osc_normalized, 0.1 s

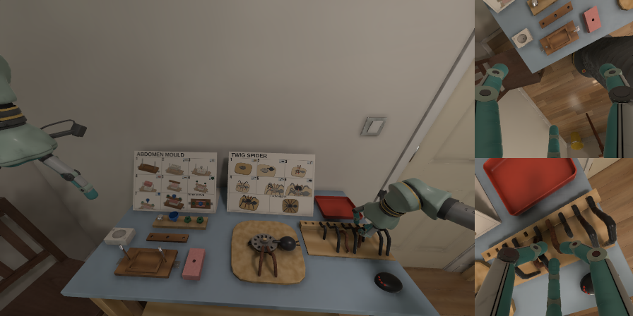R 518 -475 100, 29 -1 -96, -84 -47 -25, 23, tips 0 -20 147, 17 9 146, -16 10 146. L 368 399 396, 0 0 -100, 0 -100 0, 142, tips 0 82 147, 71 -41 147, -71 -41 147. Base. Camera 115 1 631, 87 1 -50, 1 -100 0

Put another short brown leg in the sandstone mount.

[-0.001, -0.002, -0.037, 0.000, 0.000, 0.000, 0.68, 0.000, 0.000, 0.000, 0.000, 0.000, 0.000, 0.000, 0.000, 0.000, 0.000, 0.000, 0.000, 0.000, 0.000, 0.000, -1.00, 0.000, 0.000, 0.000, 0.000, 0.000, 0.000, 0.000, 0.000, 0.000, 0.000, 0.000, 0.000]
